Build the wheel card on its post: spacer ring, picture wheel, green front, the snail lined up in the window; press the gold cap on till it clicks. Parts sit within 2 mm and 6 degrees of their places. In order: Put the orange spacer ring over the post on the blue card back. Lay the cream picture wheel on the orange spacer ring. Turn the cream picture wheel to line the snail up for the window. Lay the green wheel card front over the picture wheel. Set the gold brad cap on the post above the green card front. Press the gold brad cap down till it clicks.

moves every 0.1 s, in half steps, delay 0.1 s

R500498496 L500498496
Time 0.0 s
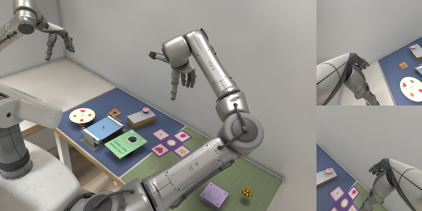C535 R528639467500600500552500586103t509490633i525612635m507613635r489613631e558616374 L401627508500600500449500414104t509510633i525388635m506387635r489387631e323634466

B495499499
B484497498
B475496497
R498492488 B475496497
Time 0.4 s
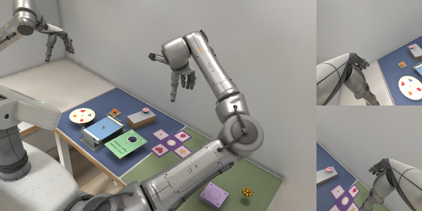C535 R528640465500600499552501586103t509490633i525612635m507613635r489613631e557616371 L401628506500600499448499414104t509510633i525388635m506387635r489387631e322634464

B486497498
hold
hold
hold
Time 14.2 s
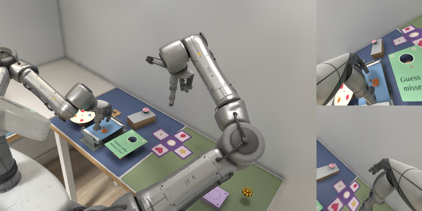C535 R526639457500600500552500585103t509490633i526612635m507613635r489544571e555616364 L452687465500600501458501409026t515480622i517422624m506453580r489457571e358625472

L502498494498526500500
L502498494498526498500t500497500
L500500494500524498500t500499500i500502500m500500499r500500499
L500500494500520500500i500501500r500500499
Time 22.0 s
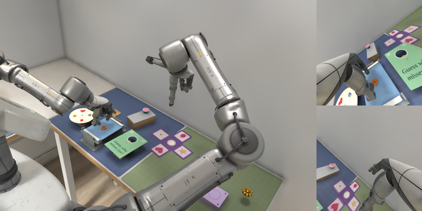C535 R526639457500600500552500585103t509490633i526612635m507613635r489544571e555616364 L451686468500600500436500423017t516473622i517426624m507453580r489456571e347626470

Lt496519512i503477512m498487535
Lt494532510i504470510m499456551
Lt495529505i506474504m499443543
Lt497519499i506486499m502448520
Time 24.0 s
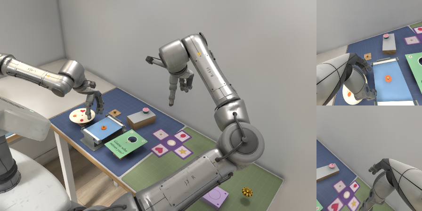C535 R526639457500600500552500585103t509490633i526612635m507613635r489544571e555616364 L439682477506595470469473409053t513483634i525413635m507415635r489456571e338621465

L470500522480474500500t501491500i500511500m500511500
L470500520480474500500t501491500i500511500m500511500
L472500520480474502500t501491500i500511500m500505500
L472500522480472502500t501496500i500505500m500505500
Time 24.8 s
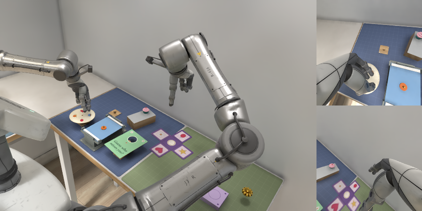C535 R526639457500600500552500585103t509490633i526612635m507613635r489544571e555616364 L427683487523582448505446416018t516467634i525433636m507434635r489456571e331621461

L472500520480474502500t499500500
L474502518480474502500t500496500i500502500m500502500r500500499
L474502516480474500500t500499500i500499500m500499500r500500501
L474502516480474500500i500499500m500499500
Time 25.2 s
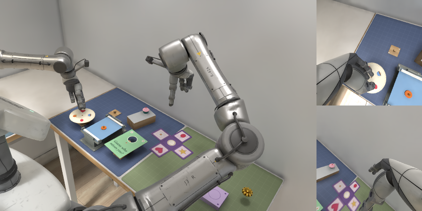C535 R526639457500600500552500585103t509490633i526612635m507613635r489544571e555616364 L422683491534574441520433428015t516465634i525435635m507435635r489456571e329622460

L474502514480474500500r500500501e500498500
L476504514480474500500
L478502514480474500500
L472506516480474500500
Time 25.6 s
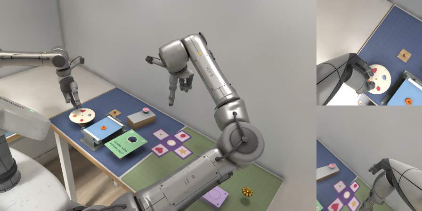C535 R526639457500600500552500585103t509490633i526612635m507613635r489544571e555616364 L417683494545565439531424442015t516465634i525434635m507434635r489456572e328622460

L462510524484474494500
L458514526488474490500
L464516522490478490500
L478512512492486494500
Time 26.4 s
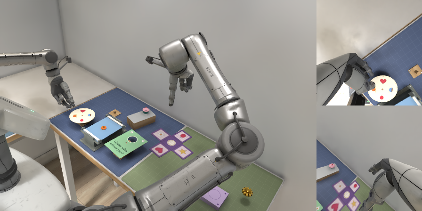C535 R526639457500600500552500585103t509490633i526612635m507613635r489544571e555616364 L407687502566550444538413468015t516465634i525434635m507434635r489456572e322625457

hold
hold
L502498496
hold
hold
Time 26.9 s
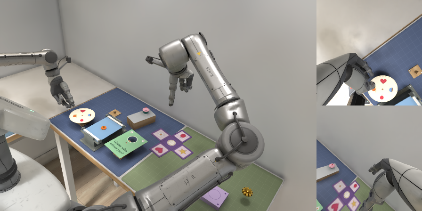C535 R526639457500600500552500585103t509490633i526612635m507613635r489544571e555616364 L407687502566550444538413468015t516465634i525434635m507434635r489456572e322624457

hold
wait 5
L504514496
L506528496
L512530492
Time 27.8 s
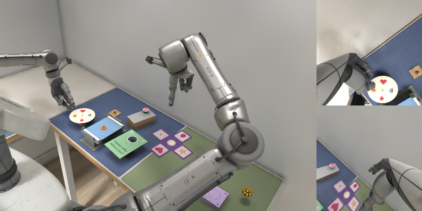C535 R526639457500600500552500585103t509490633i526612635m507613635r489544571e555616364 L408690502566550444538413468015t516465634i525434635m507434635r489456572e322625457

L516524486t500497500i500502500m500501500
L520514480t501494500i500505500m500505500
L520504480
Lt501495500i500505500m500505500
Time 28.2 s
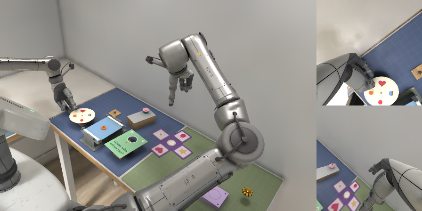C535 R526639457500600500552500585103t509490633i526612635m507613635r489544571e555616364 L411694499566550444538413468009t517462635i525436636m507436635r489456572e323627458

L504498496t501495500i500505500m500505500
Lt501495500i500505500m500505500
Lt500499500i500506500m500505500
Lt500496498i500502499m500501499r500500499
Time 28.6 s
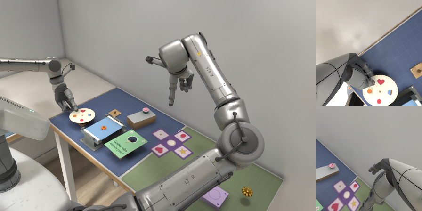C535 R526639457500600500552500585103t509490633i526612635m507613635r489544571e555616364 L412695499566550444538413468001t517458635i526441636m507441636r489456572e323627458

Lt501491497i499503498m500502498r500500497
Li499501498
Lt501490498i499503499m500504499r500500497
Lt501492498i499504499r500500497
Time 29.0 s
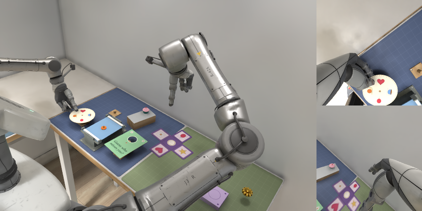C535 R526639457500600500552500585103t509490633i526612635m507613635r489544571e555616364 L412695498566550444538413468000t517457634i526441635m507441635r489456569e323627458

Lt501492498i499505499m499505498r500500497
Lt501493497r500500497
hold
L500494496t501492497m500504498r500499497
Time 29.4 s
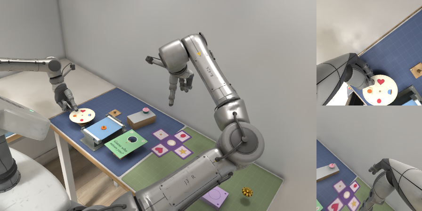C535 R526639457500600500552500585103t509490633i526612635m507613635r489544571e555616364 L412695499566550444538413468000t517457635i526442636m507442636r489456566e323627458

L500472496
L502448498
L502432496t501492498r500499498
L506428492e506476496
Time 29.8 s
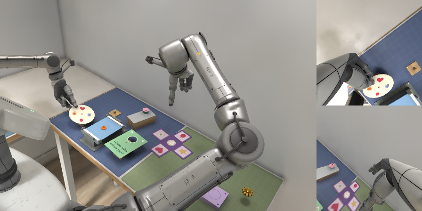C535 R526639457500600500552500585103t509490633i526612635m507613635r489544571e555616364 L412687498566550444538413468000t517456634i526443636m507443635r489455563e323625457

L522434482502500500500
L544446468502500502500
L564470453502500504500
L577488443
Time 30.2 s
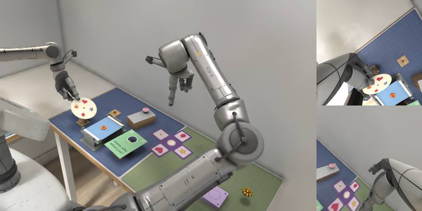C535 R526639457500600500552500585103t509490633i526612635m507613635r489544571e555616364 L418675494566551445539414467000t517456635i526443636m507443635r489454562e324620457

L583496439502500502500
L581500441502500502500
L573508445504500504500e546492524
L560518453504500506500
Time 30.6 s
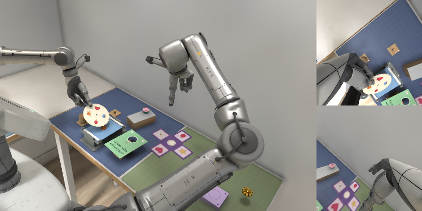C535 R526639457500600500552500585103t509490633i526612635m507613635r489544571e555616364 L435675481564554446541416465000t517456635i526443636m507443635r489454562e331619461

L534532470504500504500
L510544488504500502500
L496542500
L494532502500500500500
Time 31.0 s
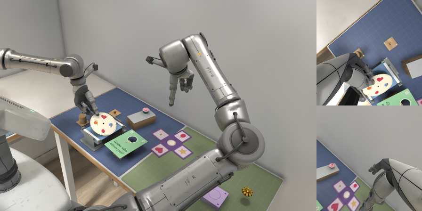C535 R526639457500600500552500585103t509490633i526612635m507613635r489544571e555616364 L442683477563558447544418463000t517456635i526442636m507443635r489454561e337620464

L498518500
hold
Lt500493497
Lt500493497
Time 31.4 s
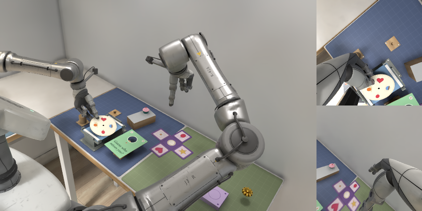C535 R526639457500600500552500585103t509490633i526612635m507613635r489544571e555616364 L441687477563557447544418463000t517456634i526442636m507442635r489454561e337622465

Lt500493497
Lt500493498
Lt500493498
Lt500493498
Lt500493498
Lt500493498
L500502500500502500500t500494499i499503499m500502499r500500501
L502510502500504500500t500495499
L500516502t500498500i500501500m500501500
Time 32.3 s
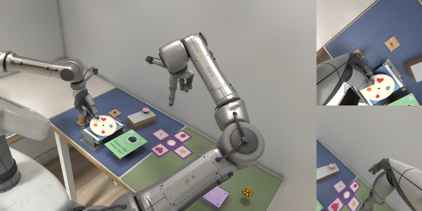C535 R526639457500600500552500585103t509490633i526612635m507613635r489544571e555616364 L441687477562557447543418463000t517456635i525442636m507442635r489454562e337622465

L500516500t500500499i501500500m500501500r500500499
L500510498t500501500i500499500m500500499r500500499
Lt500501499m500499499
Lt500501500i499499500
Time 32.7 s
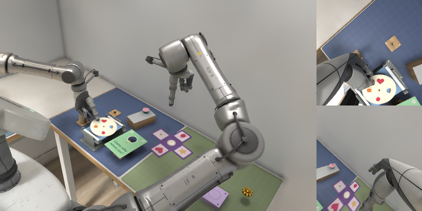C535 R526639457500600500552500585103t509490633i526612635m507613635r489544571e555616364 L441690478562557446543418463001t517458635i526441636m507441636r489454561e338623465

Lt500503500i500497500m500497500
Lt499504499i500496499m500496500
Li500495499m500495500
Lt500501500
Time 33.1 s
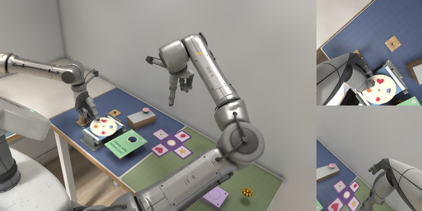C535 R526639457500600500552500585103t509490633i526612635m507613635r489544571e555616364 L441690478562557446543418462004t517460634i525440635m507440635r489454561e338623465

R496504494500506504500t501505501i500496501m500497500 L496498500i500496501
R488514488498516512500t501509501i500493501m500493500 L492498504m500497502
R480522482496526518500t502511500i500490500m500490500 L488500508t500499500
R478526478496530520500t502510500i500490500m500489500 L486500510i501498501m500501500
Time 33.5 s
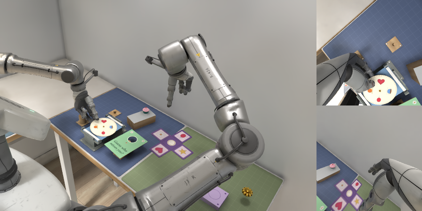C535 R524641456494600499559504581094t510497634i526606636m506608635r489544571e555616364 L440690479562557446543418462010t517461634i525436635m507435636r489454561e337623465

R478526478496530520500t502509500i500491499m500489500 L486492510i500501500r500501504
R478526478494530520500t502510500i500491500m500489500 L488480508i500502500
R478526478494530522500t502511500i500490500m500489500 L494470504506504504500t499504500i500498500m500494501r500501506
R478526478496530522500t502511500i500489500m500489500 L504464496512510512500t499508500i500494500m500491500r500501505
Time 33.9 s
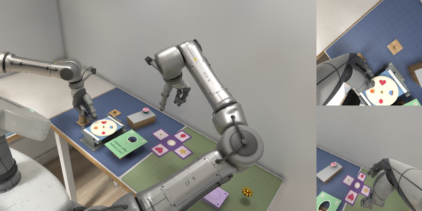C535 R518647451479598499574517565069t512509634i526594635m506594635r489544571e555619365 L438688481561558446543418462008t517461634i525436636m507437635r489455565e335623464

R478528476496530522500t502510500i500489500m500489500 L516468488518514520500t498511500i500491500m500490500r500501505e542472510
R480526476494530520500t502509500i500489500m500489500 L522476482524516522500t498511500i500489500m500490500
R480526478494530520500t501509500i500489500m500488500e504504496 L524486478526516522500t498510500i500490500m500491500r500500502
R476526478496530522500t501509500i500489500m500488500e506500490 L526494476526518522500
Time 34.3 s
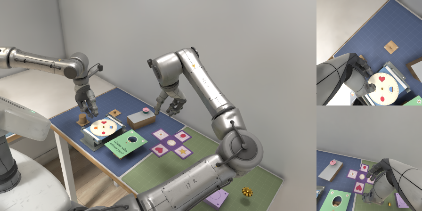C535 R513653447464593502583531546043t514521634i526581636m506581635r489544571e557623366 L440683479547573450549432446031t515473634i525426636m507426635r489457570e342618465

R476528476496530522500t501509500i500489500m500489500 L526498476528518522500
R478530476494530522500t501509500i500494500m500495500 L526500474528518520500
R478526478494530522500t501508500i500494500m500495500 L526502476526518520500
R476528476496530520500t500508498i499494498m500494498r500500499 L524504476526516520500
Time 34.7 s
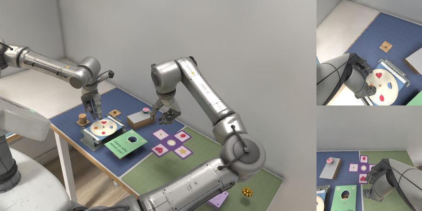C535 R507659443451586509585546525021t515531634i526569636m506569635r489544571e558625363 L445684474528588462550452427040t514477634i525421636m507421635r489456571e353614468

R476528476496530520500t500498500i500498500m500499500r499500500 L522502478528516518500
R476528476494530522500t500500501m500499500r499500500 L518504480530518516500
R476526476496530522500t500507498i500497499m500497499r500500499 L516504482530518516500
R476528476496528520500t502524492i498488496m500488495r501500497 L514508482530518514500
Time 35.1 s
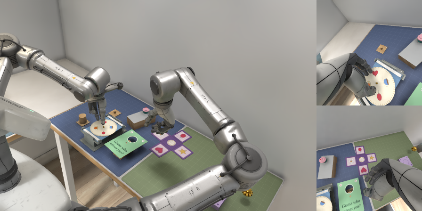C535 R502665439441578519580560504017t516533634i526567636m506566635r489544571e560631362 L449685471512597479544476414041t514478634i525421636m507421635r489456571e366611469

R476528476494530520500t500500501i500501500m500501500r501500500 L514506482530516512500
R476526478494530522500t499493503i501504502 L512506484526514512500
R476528478496530522500 L508504488518510510500
R478528480496530522500
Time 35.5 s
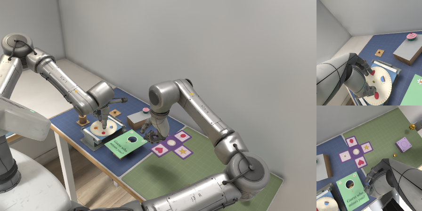C535 R497671435435569531569571485011t516538634i526565635m506565634r490543571e563636359 L451687469501600498535498406041t514478634i525421636m507421635r489456571e377610470

R478526480496530522500
R478524480496530520500
R474532476498528518500
R468542472504528518500
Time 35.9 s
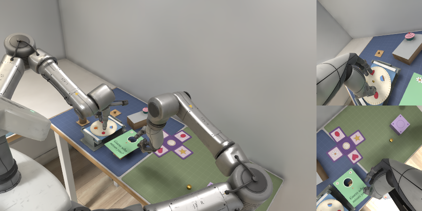C535 R492676432434561543554579471014t516535635i526566636m506566635r490544571e565643355 L451687468500600500534500406041t514478634i525421636m507421635r489456571e379610470

R466548470508528516500
R468546472508524512500
R478534480506516508500
R490514490502508504500
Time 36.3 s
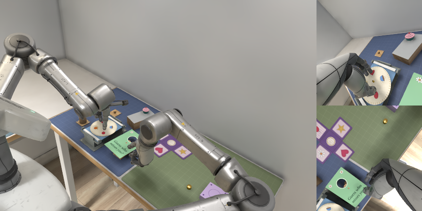C535 R485687426438551560537586465014t516535635i526566636m506566635r490544571e567650350 L452687468500600500534500406041t514478634i525421636m507421635r489456571e379610470

R498502498500502500500
R498498500
hold
R498498498
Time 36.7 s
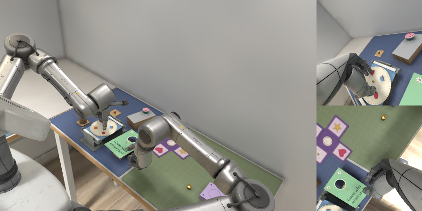C535 R485688426439550562535587465014t516535635i526566636m506566635r490544571e567652349 L451687468500600500534500406041t514478634i525421636m507421635r489456571e379610470

L498500498
R498498496 L496500500
hold
hold
R498498498
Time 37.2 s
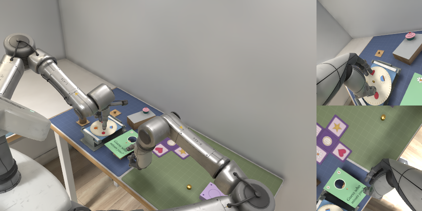C535 R485687425439550562535587465014t516535635i526566636m506566635r490544571e567652349 L451687469500600500534500406041t514478634i525421636m507421635r489456571e379610470

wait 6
L498512496
L498524496502500500500
R498498500 L498520498
L500506498500504500500
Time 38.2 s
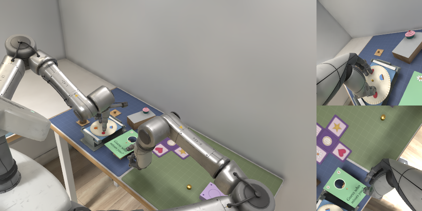C535 R485687425439550562535587465014t516535635i526566636m506566635r490544571e567652349 L451690468500600500534500406041t514478634i525421636m507421635r489456571e380612470

L498504498500522500500e486502500
L498504500500544500500
L498504500498568500500
L498504500498588500500
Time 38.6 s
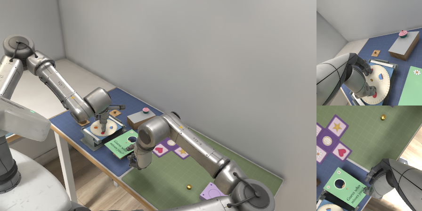C535 R485687425439550561535587465014t516535635i526566636m506566635r490544571e567652350 L451690468500600501519501402040t514477634i525421636m507421635r489456571e376612470

L496504498500600500500e396522493
L496504498500602500500t500501500
L496504498500602498500
L496504498498600498500i501500500
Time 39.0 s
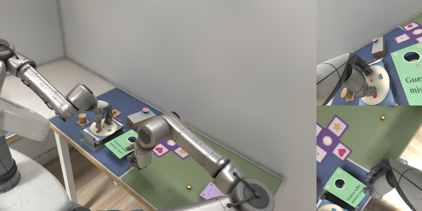C535 R484687425439550562535587465014t516535635i526566636m506566635r490544571e567652349 L451690468499600500452500412040t514477634i525421635m507421635r489456571e356616469

L496504500498602500500i501499500e436496475
L498506500498600500500
L498504500498588498500e494462484
L498504500500576498500
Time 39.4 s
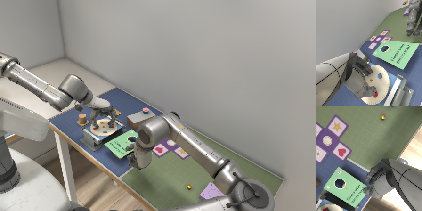C535 R484687425439550562535587465014t516535635i526566636m506566635r490544571e567652349 L451690468499600500405499468041t514478634i526421635m507421635r489456571e342615465

L498504502500570498500m499499501e520490504
L500504502500572500500i500499500e516536520
L500504500500576500500e522566532
L498504496498572500500
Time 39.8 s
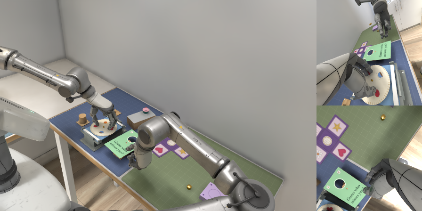C535 R485687425439550562535587465014t516535635i526566636m506566635r490544571e567652349 L451690469500600501402500522041t514478634i526421635m506421635r489456571e344613465

L498504494498562500500m501499500
L500504496498544500500
Li499499501
L500504498500506502500
